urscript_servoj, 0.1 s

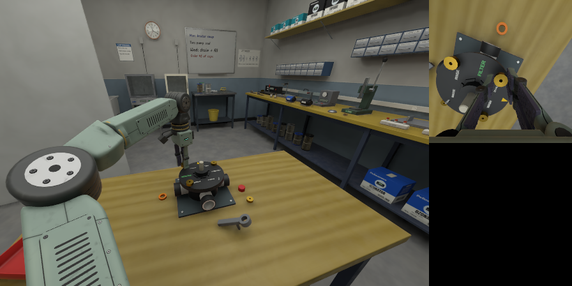R joints -23 120 89 73 62 99 -153, 765 -174 130, 0 0 -100, 98 18 0, 24. Torso joints 566. Base. Camera 238 -42 469, 80 -42 -43, -46 -89 0
servoj([-0.3964, 2.0882, 1.5572, 1.2759, 1.0737, 1.7288, -2.6743])
rq_move(204)
set_torso([0.566])
set_base([0.000, 0.000, 0.0000])

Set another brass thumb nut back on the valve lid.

servoj([-0.3977, 2.0864, 1.5587, 1.2808, 1.0755, 1.7251, -2.6747])
rq_move(217)
